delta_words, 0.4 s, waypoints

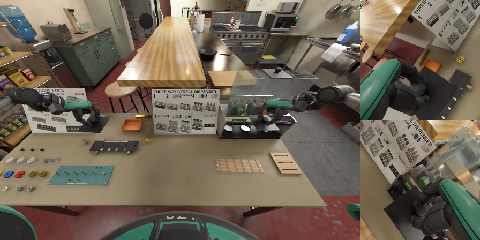R 384 389 379, 0 100 -1, -42 0 91, 18, tips 15 28 124, 24 60 125, 6 62 125, -10 43 56, -22 41 51. L -393 393 376, -1 100 0, -44 -1 -90, 17, tips 16 -29 124, 24 -62 126, 6 -61 125, -10 -43 56, -22 -42 51. Base. Head 0 45. Camera 1458, 0 71 70, 100 0 0

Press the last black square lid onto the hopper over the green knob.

R right 1 close 15t501512497i499495498m500493497r500500500l500500500 L right 1 up 1 close 15t502487496i499508498m500505498r500500500l500500500 B499397500 E500500
